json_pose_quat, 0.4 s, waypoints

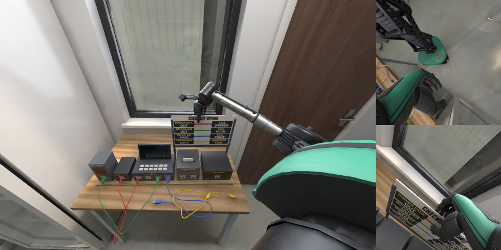R 556 -405 1168, 5 -3 -100, 90 -42 6, 31, tips 15 24 125, 21 69 125, 4 70 126, -12 70 121, -28 71 109. L 384 417 1034, 43 32 -85, 67 52 53, 30, tips 15 -24 124, 21 -69 125, 4 -70 125, -12 -70 122, -28 -72 109. Base. Head -32 34. Camera 76 -46 1530, 70 -43 -57, -52 -85 0
{"right": {"position": [0.556, -0.405, 1.168], "rotation": [0.026, 0.843, 0.537, 0.012], "gripper": 0.031, "thumb": [0.015, 0.024, 0.125], "index": [0.021, 0.069, 0.125], "middle": [0.004, 0.070, 0.126], "ring": [-0.012, 0.070, 0.121], "little": [-0.028, 0.071, 0.109]}, "left": {"position": [0.384, 0.417, 1.034], "rotation": [0.125, 0.425, 0.862, 0.247], "gripper": 0.030, "thumb": [0.015, -0.024, 0.124], "index": [0.021, -0.069, 0.125], "middle": [0.004, -0.070, 0.125], "ring": [-0.012, -0.070, 0.122], "little": [-0.028, -0.072, 0.109]}, "base": [0.000, 0.000, 0.000], "head": [-0.551, 0.600]}

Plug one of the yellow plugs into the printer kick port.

{"right": {"position": [0.552, -0.404, 1.213], "rotation": [0.036, 0.843, 0.537, 0.018], "index": [0.021, 0.070, 0.125], "middle": [0.004, 0.070, 0.125], "ring": [-0.012, 0.069, 0.121], "little": [-0.028, 0.072, 0.109]}, "left": {"gripper": 0.031, "ring": [-0.012, -0.069, 0.122], "little": [-0.028, -0.071, 0.109]}, "head": [-0.550, 0.600]}
